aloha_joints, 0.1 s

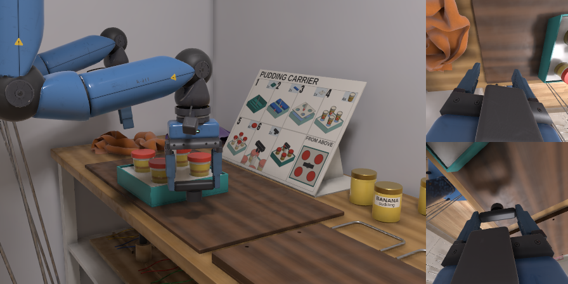R joints 0 -12 112 0 -100 -68, 363 -215 93, 1 0 -100, 93 -37 1, 79. L joints 11 -6 113 3 -101 -25, 417 267 132, 12 -4 -99, -26 -96 0, 73. Torso joints 845. Base. Camera -97 -1034 393, 51 83 -23, 85 -52 0
[0.191, -0.097, 1.969, 0.060, -1.763, -0.442, 0.77, -0.005, -0.206, 1.957, -0.001, -1.744, -1.185, 0.84, 0.845, 0.000, 0.000, 0.000]

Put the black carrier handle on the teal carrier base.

[0.191, -0.096, 1.967, 0.060, -1.762, -0.443, 0.77, -0.086, -0.162, 2.049, 0.001, -1.884, -1.040, 0.74, 0.845, 0.000, 0.000, 0.000]
